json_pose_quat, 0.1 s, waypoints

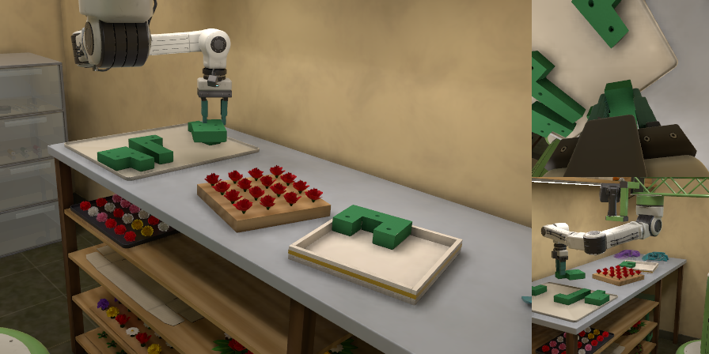R 741 209 105, 0 0 -100, 86 -51 0, 44. Base. Camera -220 -1026 484, 65 68 -33, 73 -68 4
{"arm": {"position": [0.741, 0.209, 0.105], "rotation": [0.001, 0.870, 0.494, 0.001], "gripper": 0.044}, "base": [0.000, 0.000, 0.000]}

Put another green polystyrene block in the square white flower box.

{"arm": {"position": [0.738, 0.160, 0.107], "rotation": [0.001, 0.903, 0.430, 0.001], "gripper": 0.041}}
